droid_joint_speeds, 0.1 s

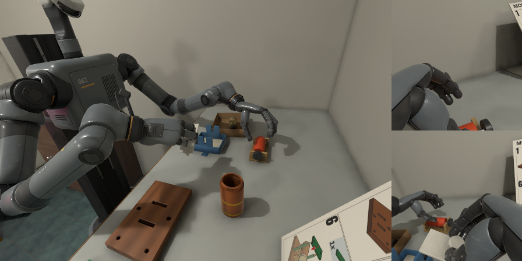R joints 7 38 4 119 -116 60 -140, 530 -123 954, 15 75 -64, 99 -9 12, 16, tips 17 30 123, 25 62 124, 6 64 124, -14 43 57. L joints 36 13 -22 87 24 -48 36, 730 21 884, 27 -53 -80, -94 5 -35, 50, tips 17 -13 124, 27 -80 125, 6 -80 124, -16 -80 121. Torso joints 555. Base. Camera 733 -526 1204, -34 81 -48, 94 33 -11

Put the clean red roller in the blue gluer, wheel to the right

[0.00, 0.00, 0.00, 0.00, 0.00, 0.00, 0.00, 0.98, 0.000, 0.000, 0.000, 0.000, 0.000, 0.000, 0.000, 0.000, 0.000, 0.000, 0.000, 0.000, 0.00, 0.00, 0.00, 0.00, 0.00, 0.00, 0.00, 0.48, 0.000, 0.000, 0.000, 0.000, 0.000, 0.000, 0.000, 0.000, 0.000, 0.000, 0.000, 0.000, 0.000, 0.000, 0.000, 0.00]
